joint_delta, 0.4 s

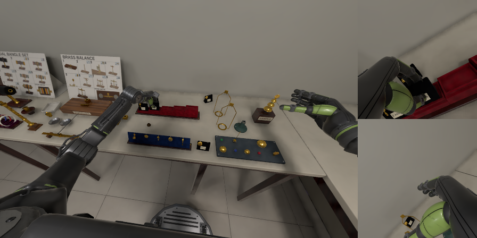R joints -4 46 32 137 51 -57 96, 451 -322 310, 68 70 -20, 72 -70 0, 96, tips 15 -12 123, 21 106 124, 4 106 125, -13 107 122, -28 104 102. L joints 48 32 -37 81 34 -61 31, 655 225 65, 17 -14 -98, -99 -2 -17, 7, tips 15 -35 124, 24 -57 125, 6 -58 125, -10 -42 56, -22 -42 51. Torso joints 443. Base. Camera 102 8 552, 68 8 -73, 11 -99 0

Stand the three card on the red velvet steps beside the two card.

Rt500500500 L499499499499500500500501t500502500i500499500m500499500r500500500l500500500 B500500500
